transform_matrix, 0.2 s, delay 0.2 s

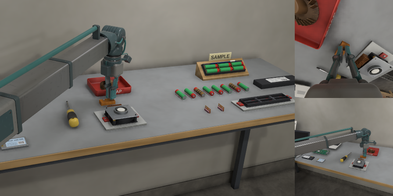R 696 651 836, 0 0 -100, 55 -83 0, 6. Camera 193 -714 1501, 39 82 -42, 91 -40 7
matrix: 0.834 0.551 0.000 0.696 0.551 -0.834 -0.004 0.651 -0.002 0.003 -1.000 0.836; gripper: 0.006

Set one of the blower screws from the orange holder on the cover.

matrix: 0.867 0.499 0.001 0.712 0.499 -0.867 -0.004 0.591 -0.001 0.003 -1.000 0.881; gripper: 0.000
